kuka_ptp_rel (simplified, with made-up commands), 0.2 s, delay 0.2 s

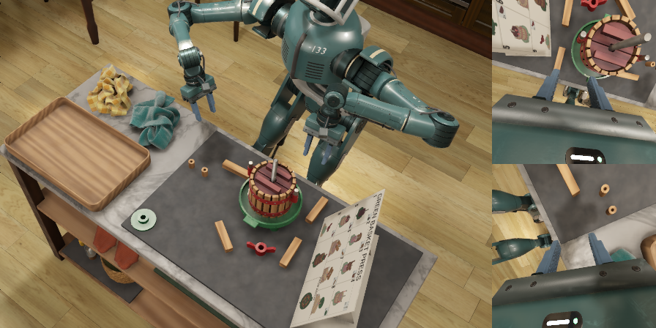R joints 72 51 -67 113 -87 84 -28, 423 -144 161, 2 36 -93, 100 -4 1, 51. L joints 131 71 -108 137 -85 91 78, 351 272 255, 31 8 -95, 25 -97 -1, 51. Torso joints 372. Base. Camera 1269 833 1594, -44 -41 -80, -71 70 4

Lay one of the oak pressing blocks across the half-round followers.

R: PTP_REL {A1 -2.69, A2 0.28, A3 -1.29, A4 -0.86, A5 -2.24, A6 -2.49, A7 -0.66}
